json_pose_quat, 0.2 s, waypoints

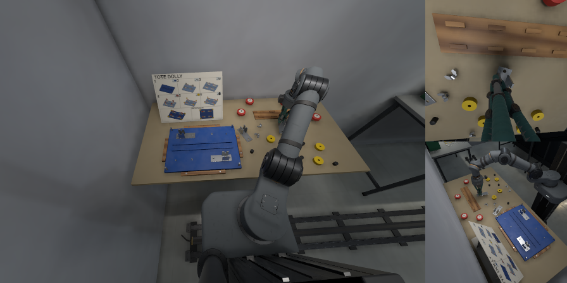R 613 -316 53, -1 0 -100, 71 -70 0, 9. Base. Camera 13 163 734, 56 -4 -83, -6 -100 0
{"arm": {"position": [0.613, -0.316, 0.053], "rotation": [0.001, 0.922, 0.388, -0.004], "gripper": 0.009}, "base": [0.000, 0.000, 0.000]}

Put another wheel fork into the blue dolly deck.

{"arm": {"position": [0.611, -0.298, 0.092], "rotation": [0.000, 0.933, 0.359, -0.005], "gripper": 0.000}}
